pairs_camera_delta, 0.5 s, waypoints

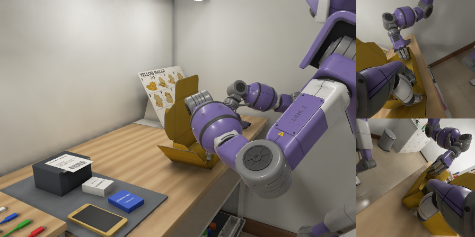R 182 86 1148, -23 91 35, -33 27 -91, 3, tips 15 39 122, 17 58 124, 3 57 123, -13 55 121. L 108 122 932, -1 96 29, -33 27 -91, 23, tips 15 -28 124, 21 -66 126, 4 -64 125, -13 -64 121. Base. Camera 1214, 0 -96 -28

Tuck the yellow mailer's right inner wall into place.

R: position x=+0 y=+0 z=+1 rotation rx=+0.0 ry=+0.1 rz=+0.1 grip=-3 thumb thumb_x=+2 thumb_y=+28 thumb_z=-14 index index_x=+3 index_y=-20 index_z=-9 middle middle_x=+1 middle_y=-10 middle_z=-5 ring ring_x=+0 ring_y=-3 ring_z=-1 | L: position x=+0 y=+0 z=+0 rotation rx=+0.0 ry=+0.2 rz=-0.2 grip=-9 thumb thumb_x=+0 thumb_y=-5 thumb_z=+0 index index_x=+0 index_y=+7 index_z=+0 middle middle_x=+0 middle_y=+4 middle_z=+0 ring ring_x=+0 ring_y=+5 ring_z=+0
